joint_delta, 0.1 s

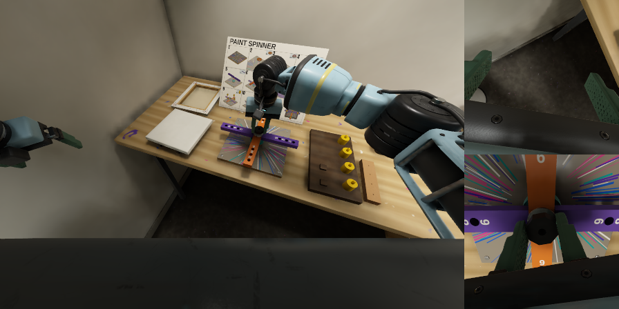R joints 106 17 -87 68 -95 89 -122, 592 -101 91, 0 0 -100, 12 99 0, 33. L joints 85 92 -55 130 72 -87 -111, 404 461 191, 38 22 -90, 51 -86 0, 110. Torso joints 449. Base. Head 0 53. Camera 163 0 505, 60 0 -80, 0 -100 0

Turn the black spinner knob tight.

R495501509503494501783495
